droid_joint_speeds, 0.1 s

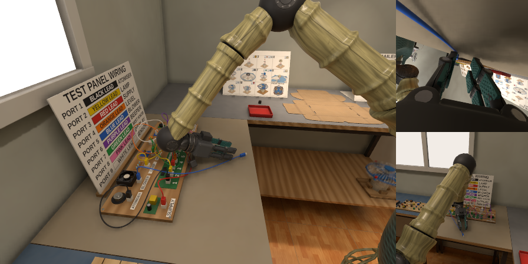R joints 128 13 14 97 -35 -104 -1, 595 -310 21, -81 -42 -40, 46 -89 0, 31. Torso joints 458. Camera 600 305 462, 15 -85 -51, -98 -17 0

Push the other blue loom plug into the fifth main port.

[-0.01, 0.00, 0.00, 0.00, 0.00, 0.01, 0.00, 0.73, 0.000]
